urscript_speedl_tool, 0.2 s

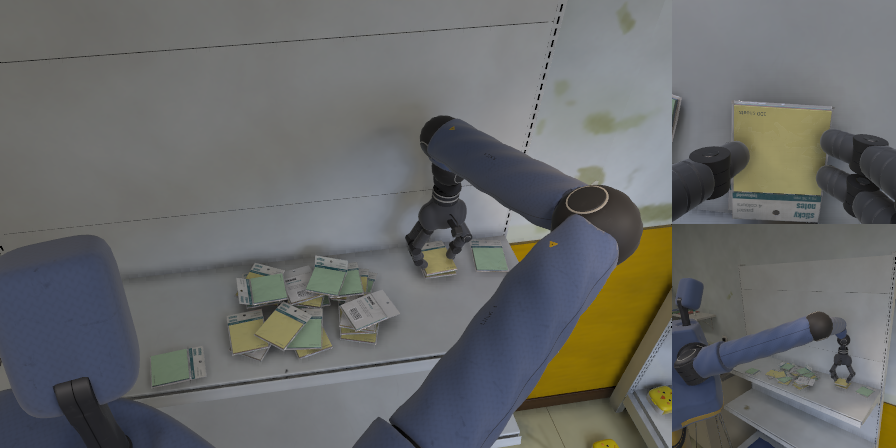R 238 1032 1017, 0 100 -1, -97 0 -23, 52, tips 0 -38 176, 15 37 178, -15 37 178. Base. Camera 1082, 0 67 74, 100 1 0

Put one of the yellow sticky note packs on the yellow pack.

speedl(in_tool([-0.013, -0.019, 0.029, -0.03, -0.02, 0.20]), a=5)
rq_move(193)
set_thumb([0.000, 0.000, 0.000])
set_index([0.000, 0.000, 0.000])
set_middle([0.000, 0.000, 0.000])
set_base([0.000, 0.000, 0.00])
